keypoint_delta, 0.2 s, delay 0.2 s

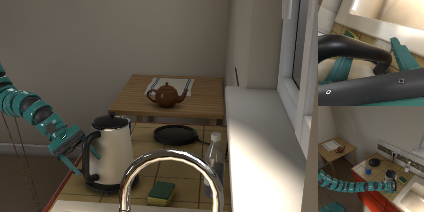R -214 615 1273, 70 53 -48, -71 48 -51, 66. Camera 736, 0 32 95, 100 0 0

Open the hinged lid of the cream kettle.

R447459538501502505503495496
